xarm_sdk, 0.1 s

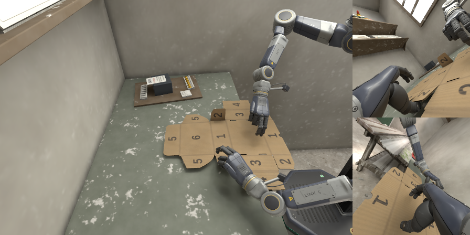R 498 -6 903, 15 18 -97, 15 97 21, 70, tips 15 4 124, 23 89 125, 6 89 125, -10 40 66, -21 39 60. L 674 161 902, 46 -66 -60, -31 51 -80, 61, tips 15 -9 124, 24 -84 126, 6 -84 125, -10 -40 66, -22 -39 60. Base. Camera 793 697 1575, 7 -77 -64, -100 -2 -9
right.set_servo_cartesian([498.3, -5.8, 902.8, 167.9, 7.0, 169.8])
right.set_gripper_position(619)
right.move_thumb(15.1, 4.1, 124.5)
right.move_index(23.4, 88.9, 125.5)
right.move_middle(6.1, 89.0, 125.0)
right.move_ring(-10.0, 40.1, 66.0)
right.move_little(-21.3, 39.0, 59.7)
left.set_servo_cartesian([674.2, 161.3, 901.6, -126.6, 1.7, -146.6])
left.set_gripper_position(536)
left.move_thumb(14.7, -8.6, 124.5)
left.move_index(23.8, -84.2, 125.6)
left.move_middle(6.1, -84.0, 125.4)
left.move_ring(-9.8, -39.8, 66.0)
left.move_little(-21.5, -39.1, 60.0)
base.move(0.0, 0.0, 0.0)

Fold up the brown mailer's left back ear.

right.set_servo_cartesian([541.0, -28.0, 893.9, 175.6, 11.6, 173.1])
right.move_thumb(15.0, 3.8, 124.6)
right.move_index(23.4, 89.1, 125.5)
right.move_ring(-10.4, 40.2, 66.2)
right.move_little(-20.6, 39.1, 59.7)
left.set_servo_cartesian([673.6, 162.3, 899.8, -126.6, 1.7, -146.6])
left.set_gripper_position(531)
left.move_thumb(14.9, -9.6, 124.5)
left.move_index(23.7, -84.6, 125.4)
left.move_middle(6.1, -83.6, 125.4)
left.move_ring(-9.8, -40.1, 66.2)
left.move_little(-21.3, -38.7, 59.8)
